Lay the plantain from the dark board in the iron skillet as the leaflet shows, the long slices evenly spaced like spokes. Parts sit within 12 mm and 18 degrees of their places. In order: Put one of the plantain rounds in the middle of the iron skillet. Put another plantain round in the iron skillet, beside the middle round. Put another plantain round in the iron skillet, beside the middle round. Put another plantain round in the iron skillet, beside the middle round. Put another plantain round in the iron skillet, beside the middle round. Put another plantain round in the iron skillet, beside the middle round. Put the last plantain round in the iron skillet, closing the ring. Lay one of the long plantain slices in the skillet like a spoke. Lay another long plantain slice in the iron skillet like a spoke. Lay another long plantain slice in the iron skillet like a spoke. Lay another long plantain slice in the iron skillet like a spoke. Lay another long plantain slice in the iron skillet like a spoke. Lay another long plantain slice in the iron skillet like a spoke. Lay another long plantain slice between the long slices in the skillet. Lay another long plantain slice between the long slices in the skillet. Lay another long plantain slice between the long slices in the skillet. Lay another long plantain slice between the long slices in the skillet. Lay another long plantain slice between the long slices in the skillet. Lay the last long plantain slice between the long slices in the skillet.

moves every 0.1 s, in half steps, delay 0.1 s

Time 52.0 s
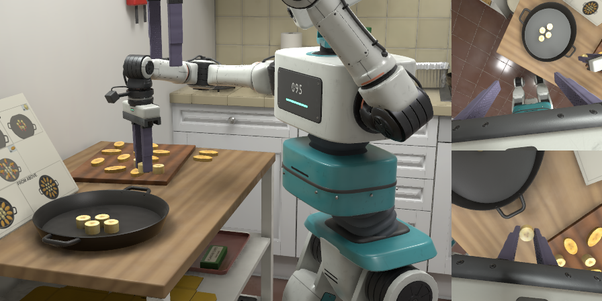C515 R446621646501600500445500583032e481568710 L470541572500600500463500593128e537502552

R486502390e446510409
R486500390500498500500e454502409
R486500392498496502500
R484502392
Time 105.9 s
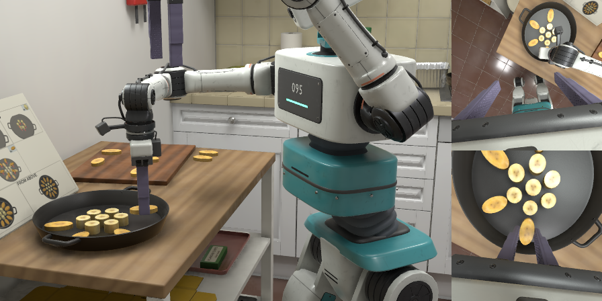C515 R452633598500600500484500599033e463569672 L470541572500600500463500593128e537502552

R500512500500500500506
hold
R500500500
hold
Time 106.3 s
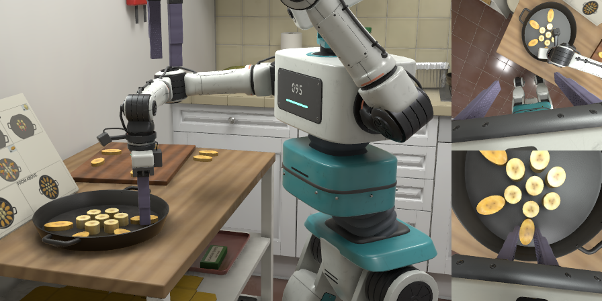C515 R452637598500600500483500599042e464570673 L470541572500600500463500593128e537503552

hold
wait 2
R500470502500502500500
R499440508500502500510
R497432536500506500500
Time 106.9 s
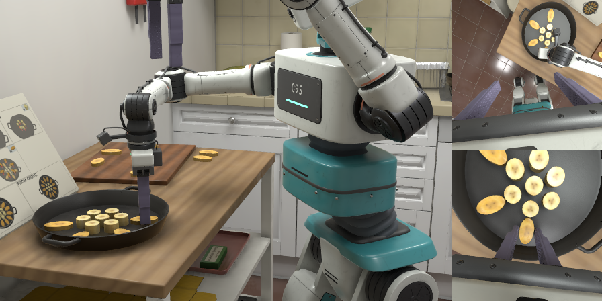C515 R452633599500600500484500599039e463567673 L470541572500600500463500593128e537503552

R494438568500512500500
R492458592500516500500
R491480602500518500500e532488589
R490494608500520498500e540492592
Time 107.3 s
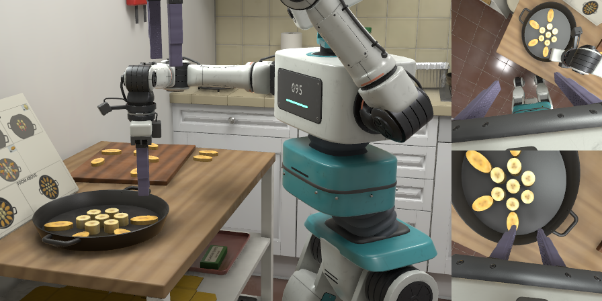C515 R451622612499600499492500600049e466564685 L470541572500600500463500593128e537503552

R490498608502518498500
R490502608502518498500
R490502608502518500500
R490500608500518500500
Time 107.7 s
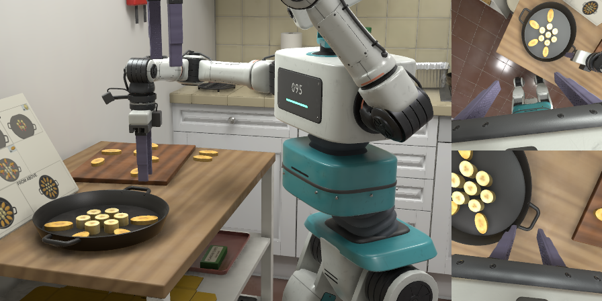C515 R448621638500600500508500600049e480563709 L470541572500600500463500593128e537502552

R490500608500518500500
R490500608502518498500
R490500608502520498500
R490500608502520500500
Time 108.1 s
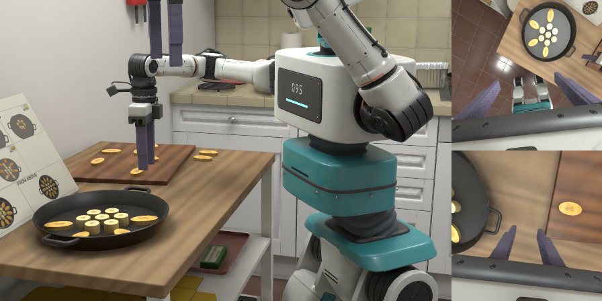C515 R446621662500600499522501598049e494563723 L470541572500600500463500593128e537502552

R490500608502518500500
R490500608502518500500
R488500607502518500500
R488498607500518500500
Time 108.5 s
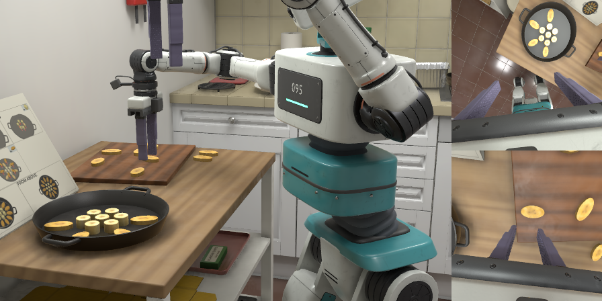C515 R444621686500600500536500593049e506563730 L470541572500600500463500593128e537502552

R490500608500518500500
R490502608502518500500
R491506602502518500500
R492514584502514500500
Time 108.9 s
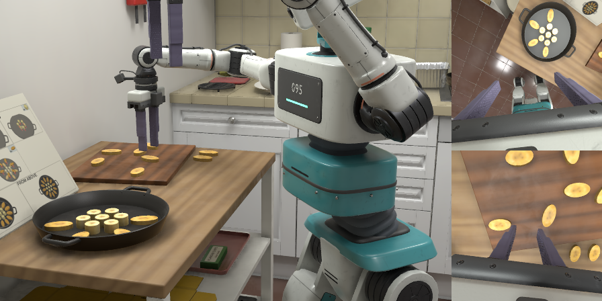C515 R442621707500600499547501588049e512562733 L470541572500600500463500593128e537502552

R495522560502508502500e510504505
R497516532502504502500e506506505
hold
hold
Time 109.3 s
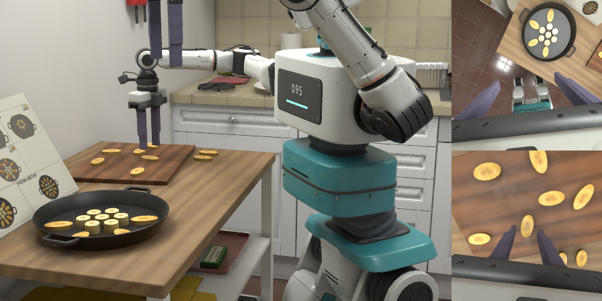C515 R441625721500600499553501585049e515562734 L470541572500600500463500593128e536503552

R500500500
R500506500
R500530500500502498500
R500552498
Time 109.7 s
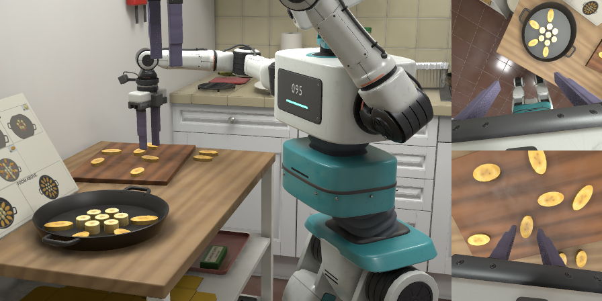C515 R441626721499600500553500585049e515562734 L470541572500600500463500593128e536503552

R500548498
R500530500
hold
R500502500
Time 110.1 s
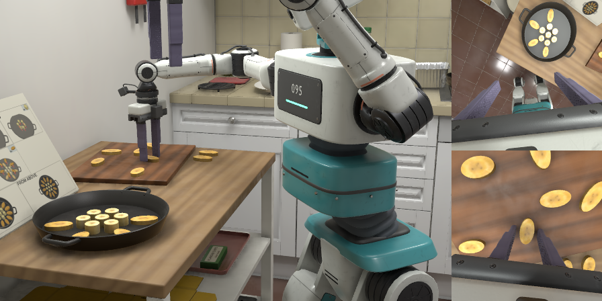C515 R441635721501600500554500584049e515562733 L470541572500600500463500593128e536503552

hold
R500500500500500500481
hold
hold
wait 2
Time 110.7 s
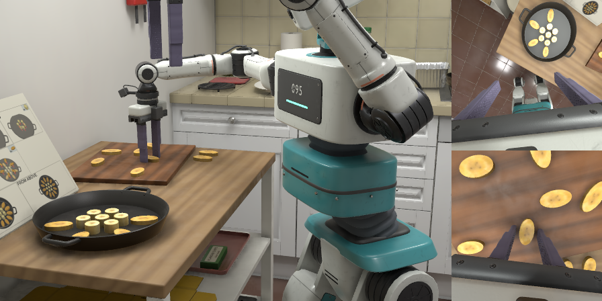C515 R441635721500600500554500584034e515562733 L470541572500600500463500593128e536503552

hold
hold
R500500500500500500496
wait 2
R498472496
R497446490500502500500
R492440461500504500500
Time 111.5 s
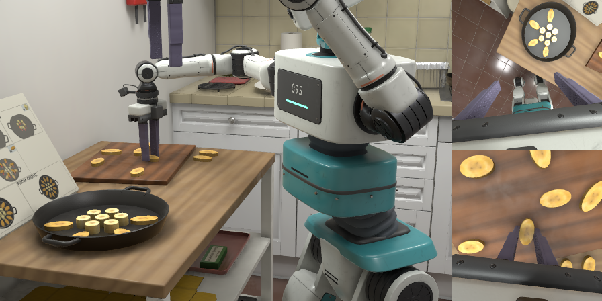C515 R441633720500600500554500584033e515562733 L470541572500600500463500593128e536503552

R482448430500506500500
R476466409502508500500
R473486399500508498500
R473496395498508500500e439502468
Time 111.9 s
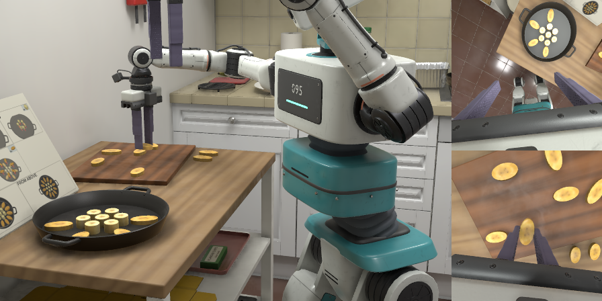C515 R437621704500600501558499581033e505563729 L470541572500600500463500593128e536503552

R473500395498508500500e439498466
R473502395500508500500e437496460 Le502498500
R471502395500510500500
R471498395498510502500
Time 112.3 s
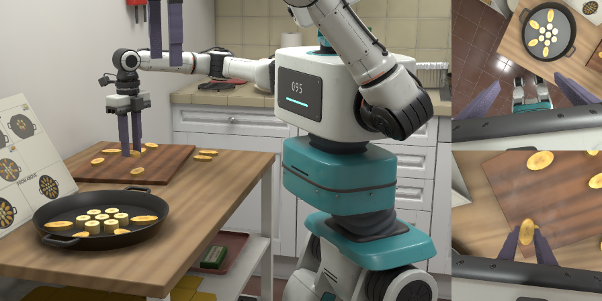C515 R432621684501600501563499578033e494563723 L470541572500600500463500593128e537502552

R473500395498508502500
R473500395500508502500
R471500395500508500500
R471502395498508500500
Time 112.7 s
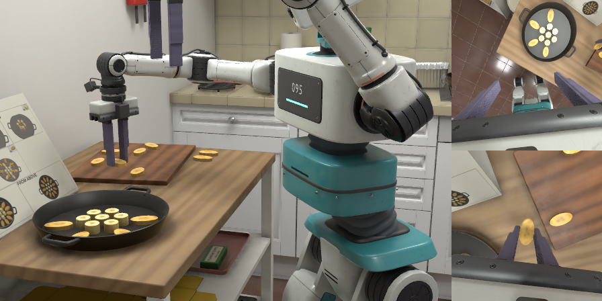C515 R425621660500600501568499573033e480563710 L470541572500600500463500593128e537502552

R473502395498510502500e451496423
R473500397500510502500e455494420
R473500397500508502500e464494412
R471504395500508502500e468498409
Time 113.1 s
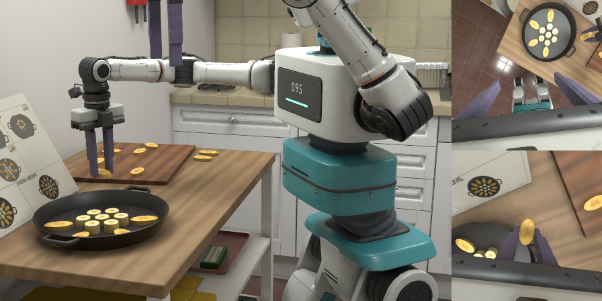C515 R419621637501600501573499568033e469563692 L470541572500600500463500593128e537502552

R473508399500508502500e476498407
R479520422500506502500
R487528449498504502500
R492522475498502502500
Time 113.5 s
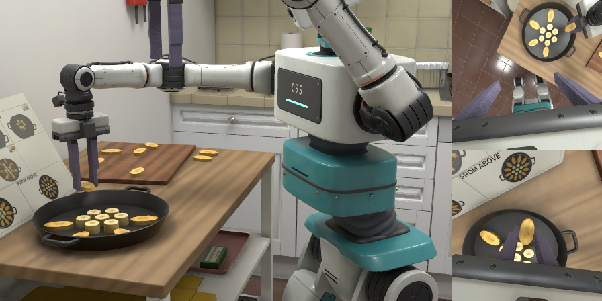C515 R414625615501600501577499563033e463564670 L470541572500600500463500593128e537502552

R497508494
hold
hold
R500532500
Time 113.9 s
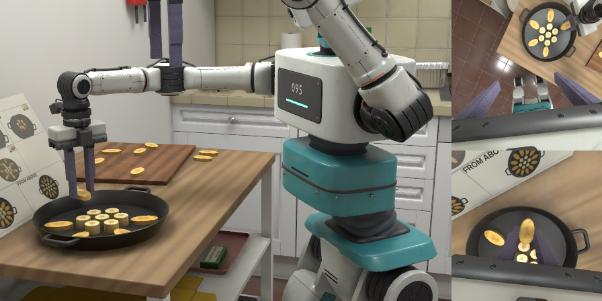C515 R413627613500600500578500563033e463564669 L470541572500600500463500593128e537502552

R500560500
R500556502
R500532502498500500510
R500512500500500500506
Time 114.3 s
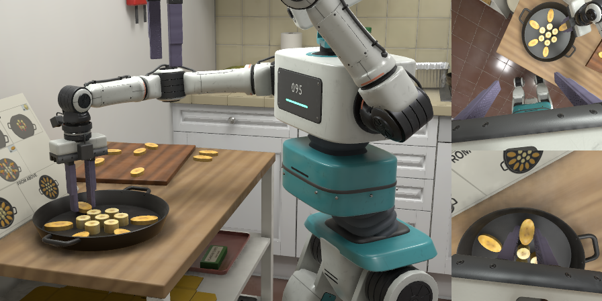C515 R413637613500600500578500563033e463569669 L470541572500600500463500593128e537502552

hold
R500500500
hold
hold
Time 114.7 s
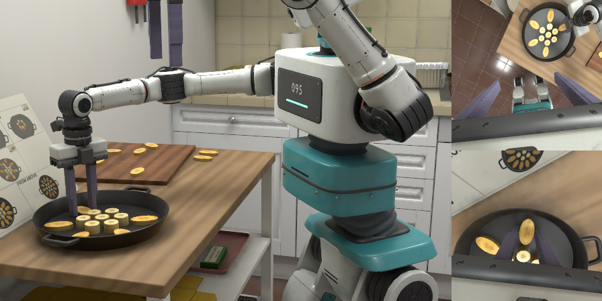C515 R413637613500600500578500563039e463569669 L470541572500600500463500593128e537502552

hold
hold
R502470500
R503440506498498500510
R515430530498494500500
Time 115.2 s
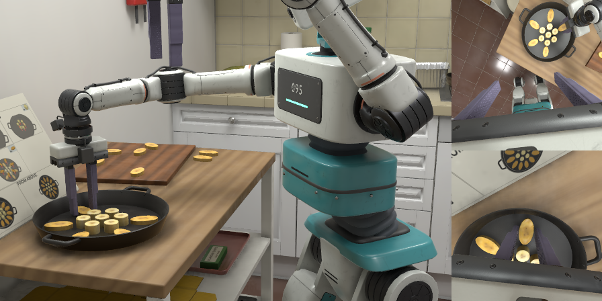C515 R413635613500600500578500563039e463568669 L470541572500600500463500593128e537502552

R531438559500492500500e510470569
R541460580500490500500
R548480591500488498500
R552494595500488498500
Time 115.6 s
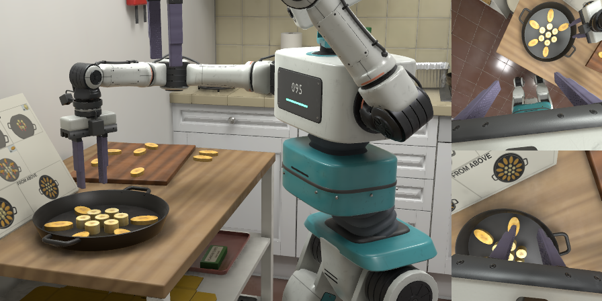C515 R419622625499600499574501567049e466563683 L470541572500600500463500593128e537502552

R552500595502488498500
R552502595502488498500
R551502597500488496500
R551502597500488496500
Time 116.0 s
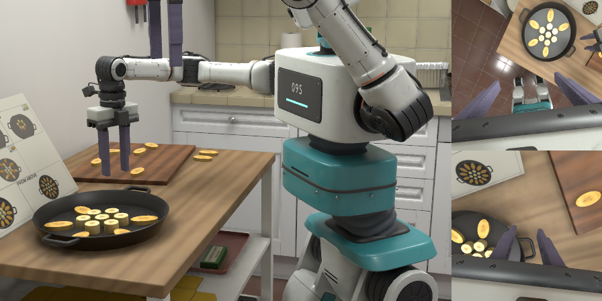C515 R431621648499600500566501575049e480564709 L470541572500600500463500593128e537502552

R550500595500488498500
R550500595500486498500
R552500595500486498500
R552500595502488498500
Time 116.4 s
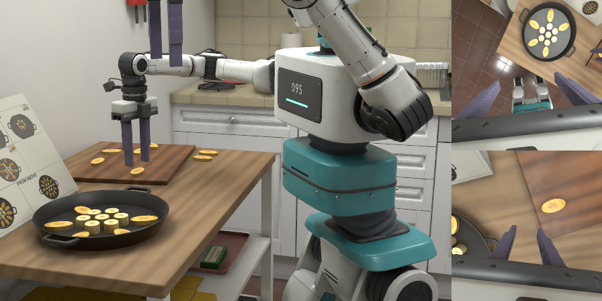C515 R441621666500600499560501580049e492564721 L470541572500600500463500593128e537502552

R550502595502488498500
R550502595500488498500
R550500595500488498500e591496536
R550500595500488500500e590500528
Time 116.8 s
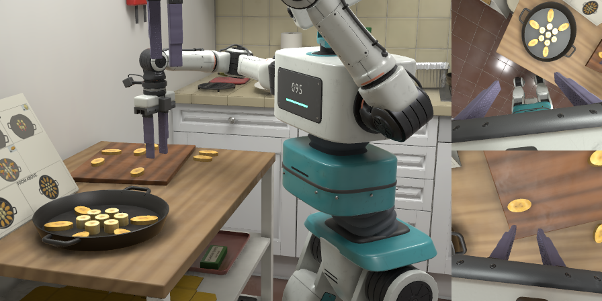C515 R453622690500600499551501586049e517562734 L470541572500600500463500593128e537503552

R550500595502488500500e589502520
R550500595502488498500e583498514
R552500595500488498500e580500507
R550500595500488500500e578500503
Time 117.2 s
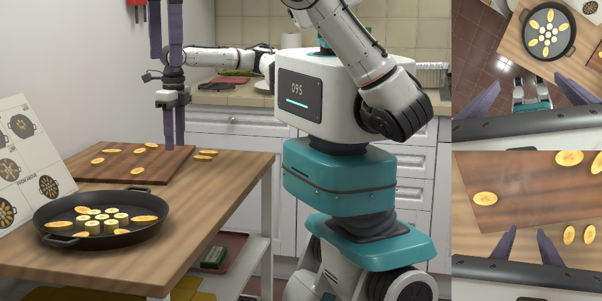C515 R465621711500600499542500591049e537562738 L470541572500600500463500593128e537502552

R550500595502488500500e570500498
R550500595502488498500e565498496
R550502595502486498500e555502495
R548506593502488500500
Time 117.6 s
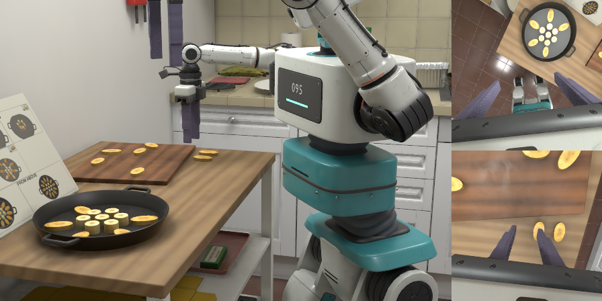C515 R474622729500600499535501594049e549562737 L470541572500600500463500593128e537502552

R546514589500490500500
R536530566500492498500
R521542538502494498500
R508530517
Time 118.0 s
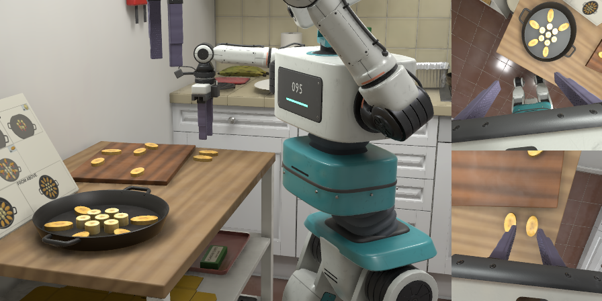C515 R484625747500600499527501596049e558562736 L470541572500600500463500593128e537502552

hold
hold
hold
R500528502
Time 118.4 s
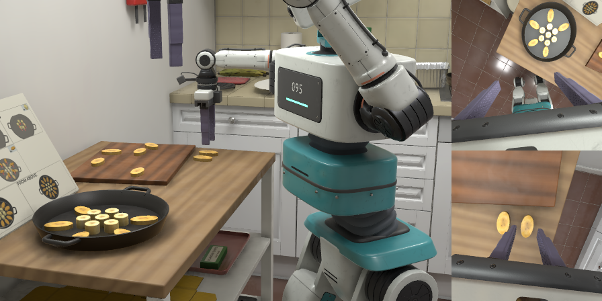C515 R485629750501600500526500597049e559562735 L470541572500600500463500593128e537502552

R500554502500500502500e504516498
R498550500
R500528500
R500512500
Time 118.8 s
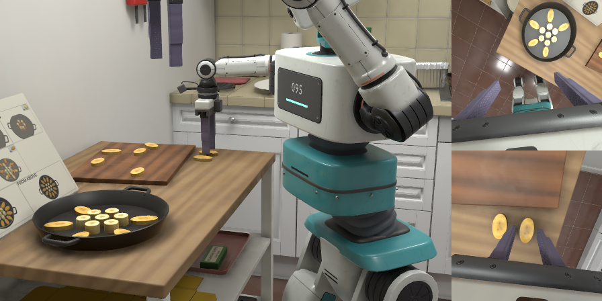C515 R485637750500600500526500597049e559565735 L470541572500600500463500593128e537502552

hold
hold
R500500500500500500481
hold
hold
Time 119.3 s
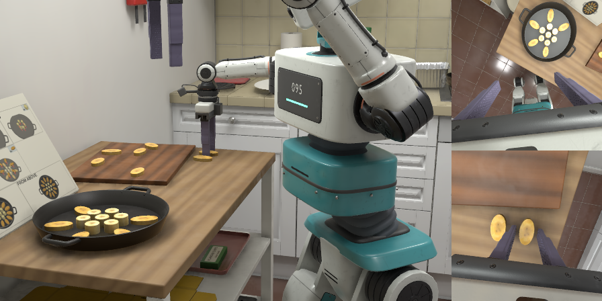C515 R485639750500600500526500597049e559565735 L470541572500600500463500593128e537502552

hold
hold
hold
R498472500500500500496
R497442494500498500500
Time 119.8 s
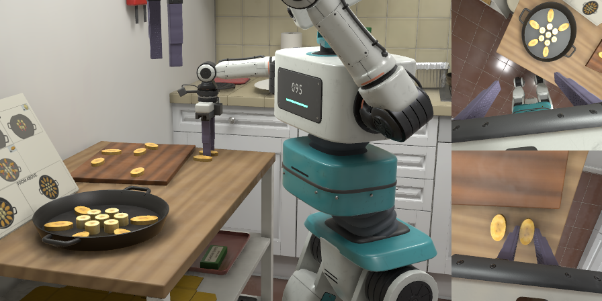C515 R485639750500600500526500597033e559565735 L470541572500600500463500593128e537502552

R492430473500490500500
R483432448500482500500e488496501
R473450425500474500500
R466472409500470498500
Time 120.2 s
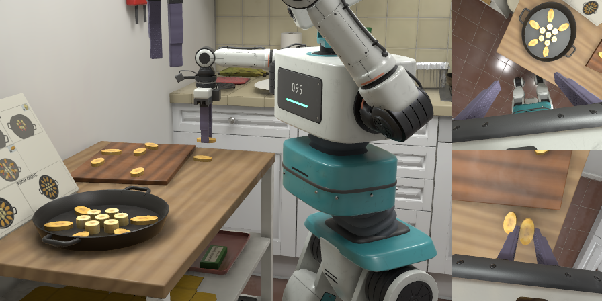C515 R483625744499600500519500598033e558563736 L470541572500600500463500593128e537502552

R465490400500468498500
R463498400498468500500
R463500400498468500500
R463500400498468500500e431504504
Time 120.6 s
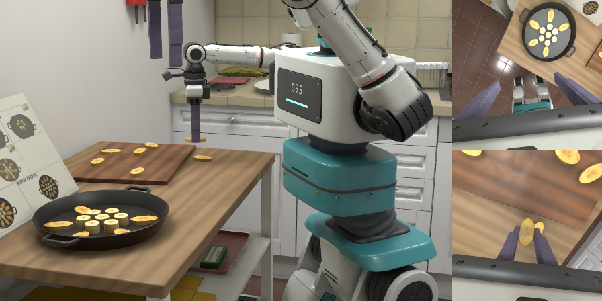C515 R475621723500600501495499600033e549562737 L470541572500600500463500593128e537502552

R463500398498468500500e428508501
R465500400498470502500
R465500400500468502500
R463500400500468500500
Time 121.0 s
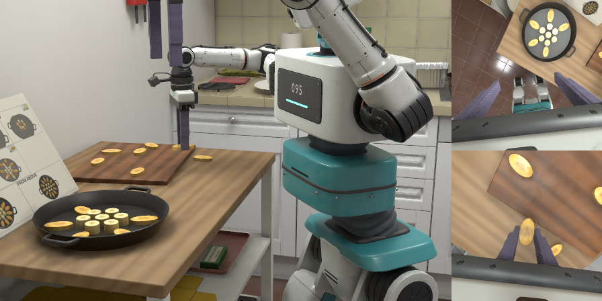C515 R466621698500600500468499595033e528562737 L470541572500600500463500593128e537503552

R463500400498468500500
R463500400498468500500
R463500400498468500500
R463500400500470500500
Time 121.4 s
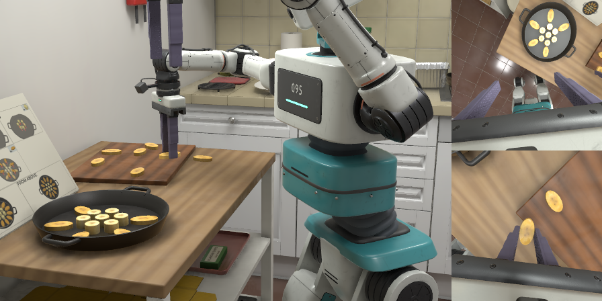C515 R459621679500600500448500586033e511562732 L470541572500600500463500593128e537503552

R465500400500470502500
R465500398498468502500e415500440
R463500400498468502500e420496432
R463500400500468502500e424498427
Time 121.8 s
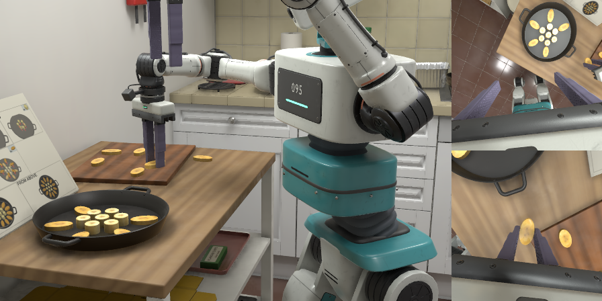C515 R450621654500600500427500568033e486563716 L470541572500600500463500593128e537502552

R463500400500468502500e431502423
R463500400498468502500e437500418
R463502400498470502500e448498415
R465508404498472502500
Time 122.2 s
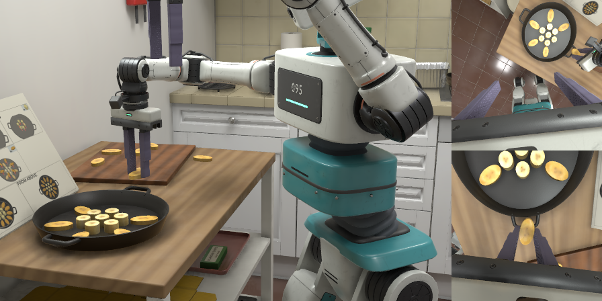C515 R442622632500600500413500549033e471563697 L470541572500600500463500593128e537502552

R473520425500478502500
R482530452500486502500
R490522477
R497508494498498500500
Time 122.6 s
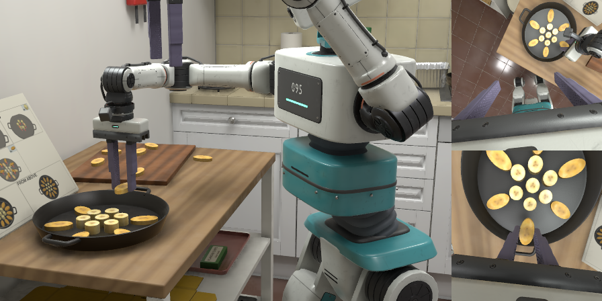C515 R437626617500600501407499536033e467565686 L470541572500600500463500593128e537502552

hold
hold
R502532502
R502560502
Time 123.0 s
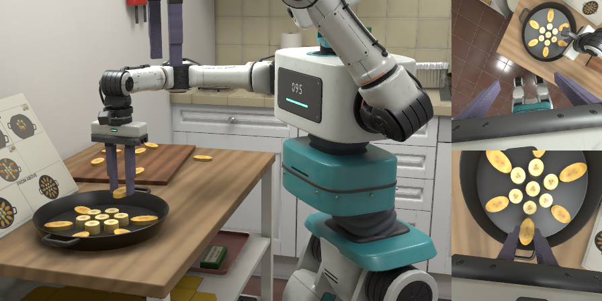C515 R437626617500600500406500535033e467565686 L470541572500600500463500593128e537502552

R500556502
R500532500500500500510
R500514500500500500506
hold
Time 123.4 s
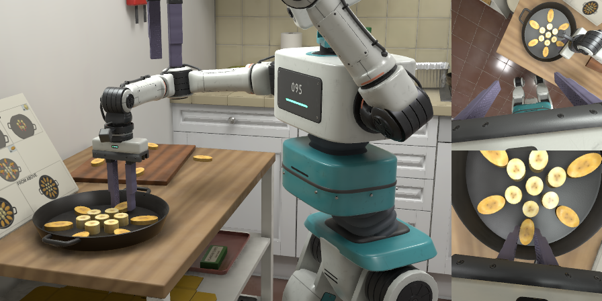C515 R437637617500600500406500535033e467570686 L470541572500600500463500593128e537502552

hold
hold
hold
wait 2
R500470502
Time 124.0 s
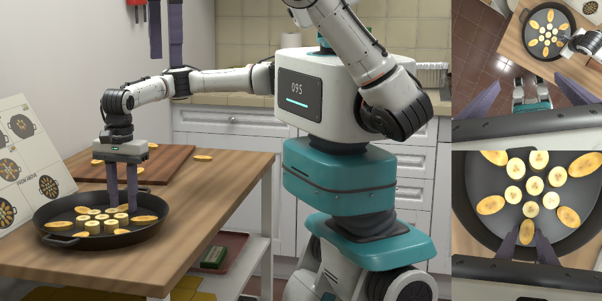C515 R437637617500600500406500535039e467570686 L470541572500600500463500593128e537502552

R497440508500500500510
R487430535500498500500e506466523
R476438564500496500500e514468541
R468458587500496500500e523482552
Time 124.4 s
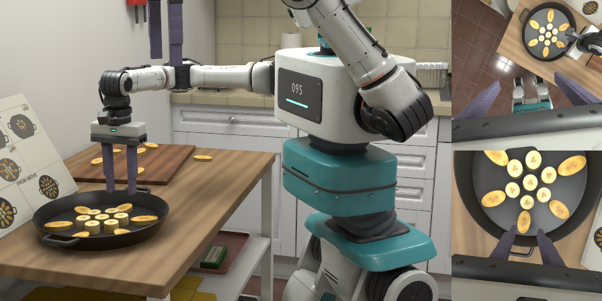C515 R434624625500600500406500534049e469564691 L470541572500600500463500593128e537503552

R465480597502494500500e527492555
R463494601502494500500e527496551
R460500603500494500500
R460500603500494500500
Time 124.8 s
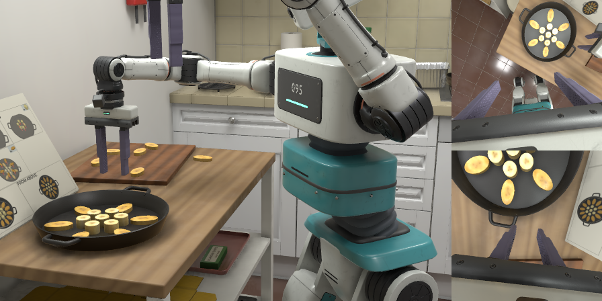C515 R426621647500600500404500529049e475563703 L470541572500600500463500593128e537502552

R462500603502496500500
R463500601502496500500
R461500601502494500500
R460500603502494500500
